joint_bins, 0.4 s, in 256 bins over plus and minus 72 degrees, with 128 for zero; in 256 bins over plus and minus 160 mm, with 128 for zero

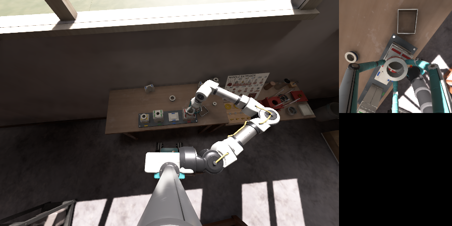R joints 98 60 -101 116 -85 79 48, 417 -182 150, -1 12 -99, -99 -11 0, 65, tips 0 -39 199, 34 19 200, -33 19 200. Torso joints 402. Base. Camera 45 -9 1062, 36 1 -93, 1 -100 -1

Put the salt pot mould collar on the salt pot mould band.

127 128 127 128 127 127 128 73 128 128 128 128 128 128 128 128 128 128 128 128 128
